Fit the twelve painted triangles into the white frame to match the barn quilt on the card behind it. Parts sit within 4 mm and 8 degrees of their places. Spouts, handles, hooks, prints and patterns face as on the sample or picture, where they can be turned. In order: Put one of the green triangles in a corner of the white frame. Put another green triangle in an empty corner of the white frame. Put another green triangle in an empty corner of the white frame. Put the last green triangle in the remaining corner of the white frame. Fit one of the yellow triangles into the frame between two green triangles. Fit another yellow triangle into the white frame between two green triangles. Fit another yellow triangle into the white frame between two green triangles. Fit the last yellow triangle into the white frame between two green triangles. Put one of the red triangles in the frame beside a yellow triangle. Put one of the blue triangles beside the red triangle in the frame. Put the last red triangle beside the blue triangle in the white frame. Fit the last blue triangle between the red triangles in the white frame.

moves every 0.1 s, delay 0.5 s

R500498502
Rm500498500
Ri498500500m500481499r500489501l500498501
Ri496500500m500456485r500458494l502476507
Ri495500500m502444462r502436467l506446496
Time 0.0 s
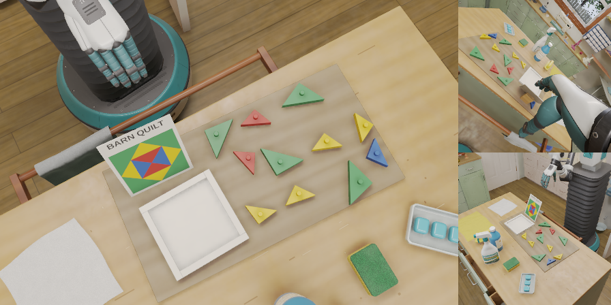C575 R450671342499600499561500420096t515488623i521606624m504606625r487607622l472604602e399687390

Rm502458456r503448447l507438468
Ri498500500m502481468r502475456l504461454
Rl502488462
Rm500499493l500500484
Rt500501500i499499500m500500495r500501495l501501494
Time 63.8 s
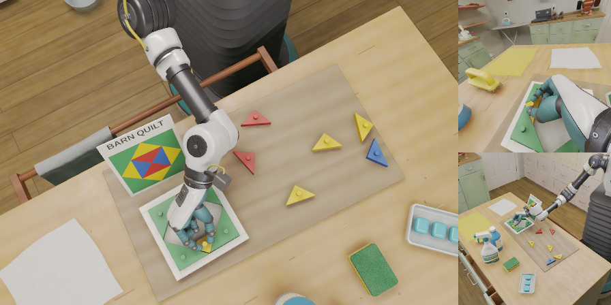C575 R484732262537571440416499446010t516529625i516564626m507544567r490542560l479540555e455698378

R500496501t498499500r500500502
R501492501t498500500r500499501
R503484503500499501500t499503500r500499501
R506476505500497501500t501504500r500499501
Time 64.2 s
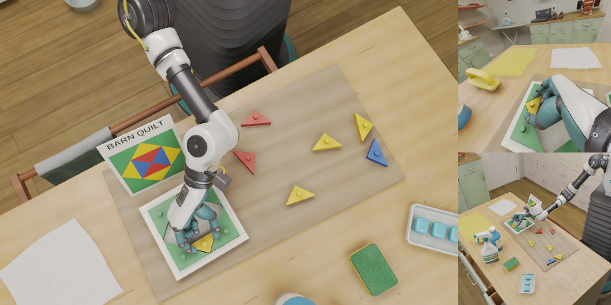C575 R484732262537571440416499446026t516518624i515573625m506543573r490542563l478539559e455698378

R514476512501493501500
R523480520501488500500
R534488529501482501500
R542494536502478501500
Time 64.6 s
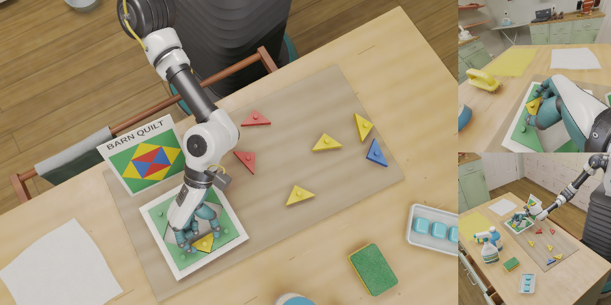C575 R484728262537571440416499446025t514518624i515573625m506543574r490541565l478539560e454698378

R548497540502475501500
R550498541502474501500
R551498540501474502500
R551499540501474502500
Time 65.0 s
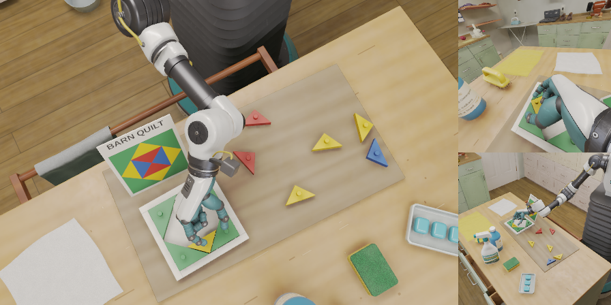C575 R492722269545572447425499434023t515520624i515573625m506543574r490541566l478539560e451699381

R551498540501474502500
R551498541501474501500
R551498540501474502500
R551499540501475502500
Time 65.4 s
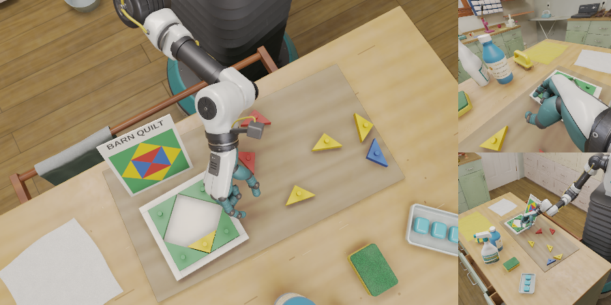C575 R512722285558574467451499413023t515520624i515573625m506543574r490541566l478539560e452703389

R547500537500476502500
R542503533500478501500
R532506525500483501500
R522508517500489501500
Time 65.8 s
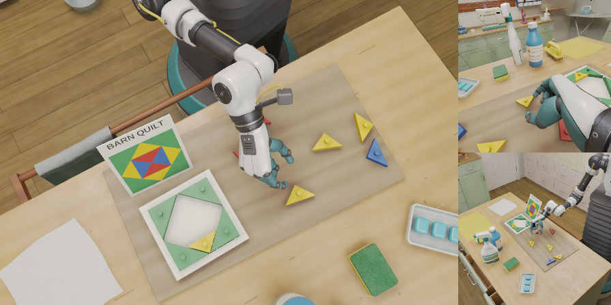C575 R532722302564576489484500401023t515520624i515573625m506543574r490541566l478539560e461707396

R511508509
R505506504500498500500
hold
hold
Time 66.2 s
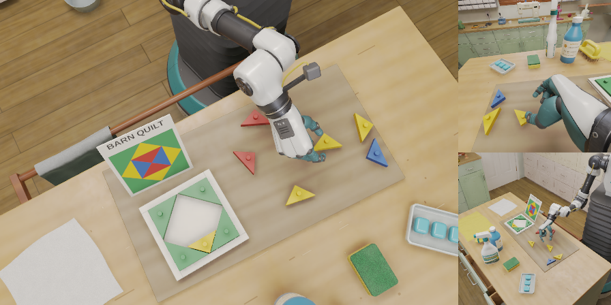C575 R549723315563577508513500401023t515520624i515573625m506543574r490541566l478539560e472709401

R500499501
R500499501
hold
hold
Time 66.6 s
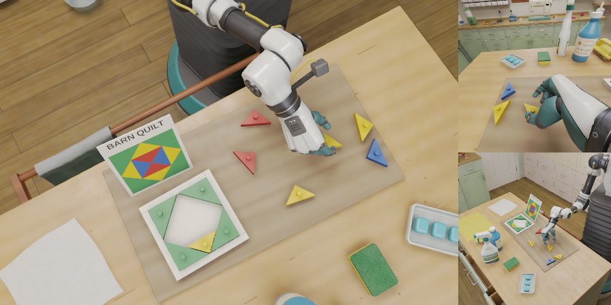C575 R552726318562578511518500402023t515520624i515573625m506543574r490541566l478539560e475709402

R500504501t500503500i500496500
R500509501
R501513502i500496500
R501513502t500503500i500496500
R501510501i500496500
R500506501t500503500i500496500
Rt500503500i500496500
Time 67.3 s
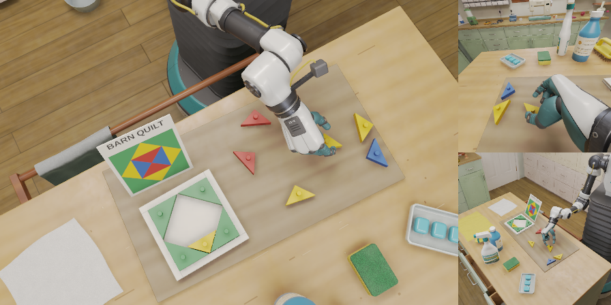C575 R552728318562578511518500402021t515522624i515571625m506543574r490541566l478539560e474709403

R500500501i500496500
Rt500503500i500496500
Rt500503500i500495500
Ri500495500
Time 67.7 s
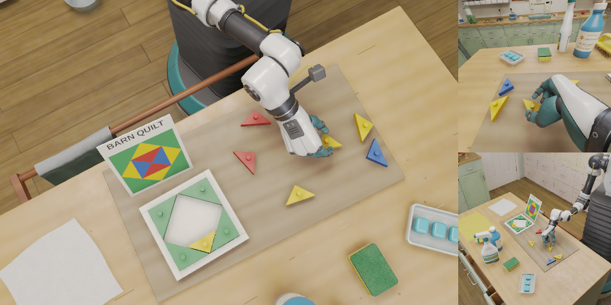C575 R552733318562578511518500402015t515525624i515567625m506543574r490541566l478539560e474709404

Rt499503500i500495500
Rt500498500i501495500
Ri501495500
Ri500495500
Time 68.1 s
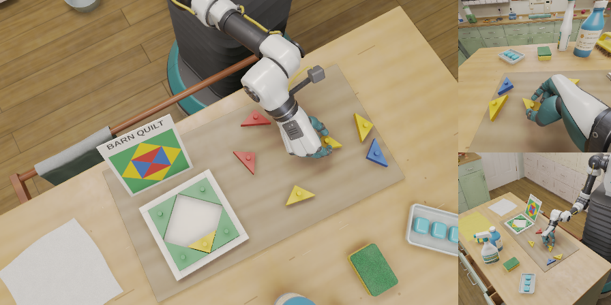C575 R552733318562578511518500402010t515528624i516562625m506543574r490541566l478539560e474709404

Ri500495500
Rt500505499i500496498l501500499
Rt500505500i501497499l501500500
Rt500500501i500499500
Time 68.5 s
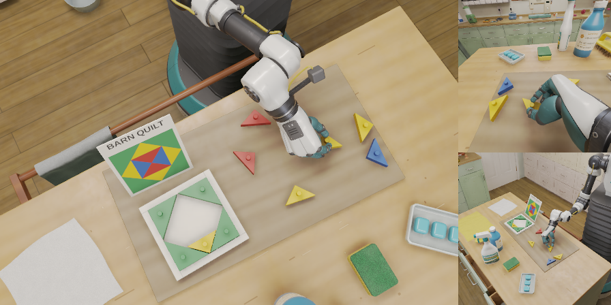C575 R552733318562578511518500402006t515529624i516556626m506543574r490541566l478539560e474709404

Rt500503500i501494499m500500499l500500499
Rt501507498i502489496m500500497r500500497l500500497
hold
Rt501510498i502490497m500500497r500500497
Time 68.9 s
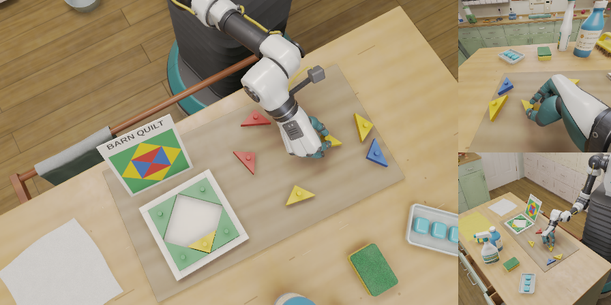C575 R552733318562578511518500402004t515528624i517552625m506543574r490541566l479539559e474709404

Ri501491497m501500497r500500497l501501498
Rm501500497l501501498
Rm500500497r500500497l501501498
Rm500500497r500500497l500500498
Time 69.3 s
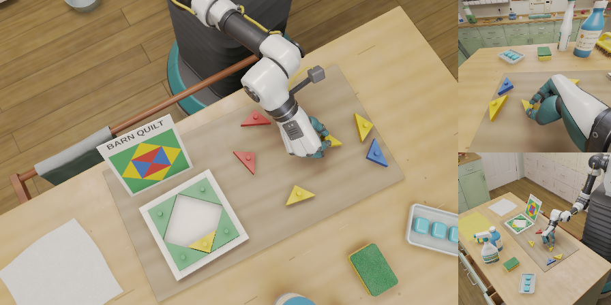C575 R552733318562578511518500402003t515528624i517550625m506543572r490540564l479539558e474709404

Rt500509498i501493498m500500497l500500498
Rt501506499i501495499r500501498
R501500501i501496499m500501500r500502500
Rr500501501l500500501
